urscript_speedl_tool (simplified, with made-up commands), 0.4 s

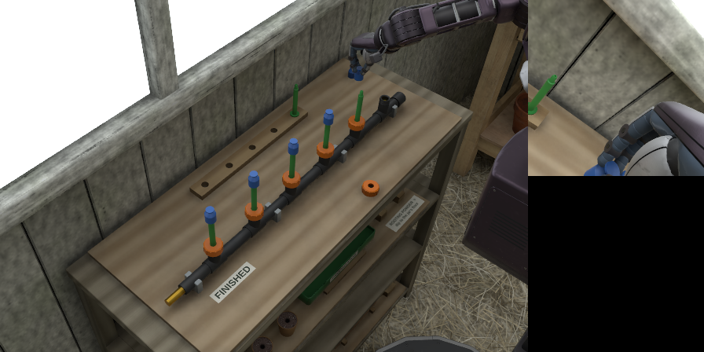R 230 905 1167, -1 100 8, -62 -7 78, 6, tips 12 29 104, 21 46 105, 5 50 105, -8 33 49, -18 34 44. Base. Camera 1960, 0 74 67, 100 -1 0

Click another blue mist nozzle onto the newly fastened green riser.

speedl(in_tool([0.107, -0.112, -0.131, -0.07, -0.07, 0.00]), a=5)
rq_move(255)
set_thumb([0.000, 0.000, 0.000])
set_index([0.000, 0.000, 0.000])
set_middle([0.000, 0.000, 0.000])
set_ring([0.001, 0.002, -0.004])
set_little([0.000, 0.000, 0.000])
set_base([0.000, 0.000, 0.000])
